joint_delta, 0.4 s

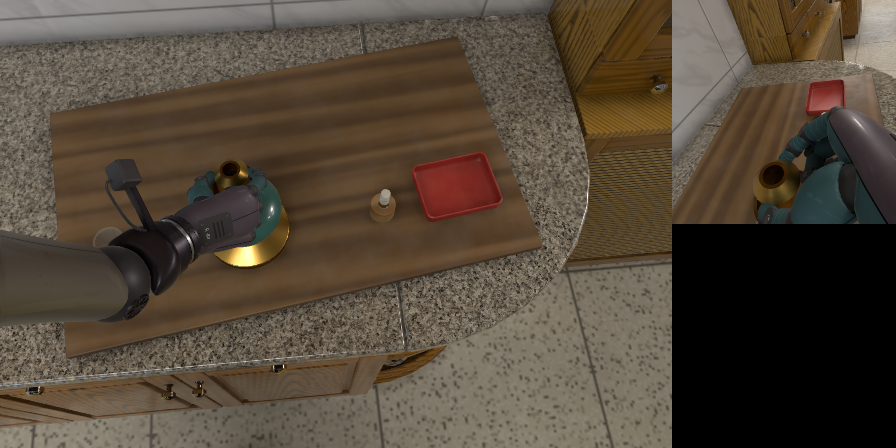R joints 12 47 -8 116 -143 44 -122, 574 -249 208, 78 -7 -63, -10 -100 0, 24, tips 15 19 124, 15 74 125, 6 43 69, -9 40 61, -21 40 55. Torso joints 900. Camera 201 -293 893, 37 -10 -92, -22 -98 2

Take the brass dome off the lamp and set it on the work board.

R519434463523521452478485t501516496i502482496m501500496r499500496l500500498
